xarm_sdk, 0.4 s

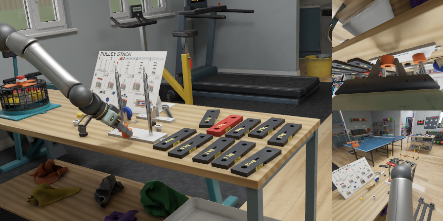R 413 -649 828, 63 -23 -74, 34 94 0, 38. Base. Camera -548 -1622 1294, 75 60 -28, 61 -79 -9
arm.set_servo_cartesian([412.7, -649.0, 827.6, -179.9, 42.0, 160.1])
arm.set_gripper_position(294)
base.move(0.0, 0.0, 0.0)

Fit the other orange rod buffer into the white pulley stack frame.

arm.set_servo_cartesian([412.8, -649.1, 835.3, -180.0, 42.0, 160.1])
arm.set_gripper_position(217)
